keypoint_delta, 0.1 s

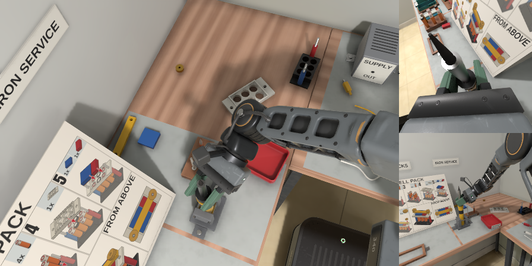R -50 655 155, -60 47 -64, -73 0 68, 34. Camera 828, -7 91 41, 100 8 0

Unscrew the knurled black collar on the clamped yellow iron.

R469499518568500478563500438
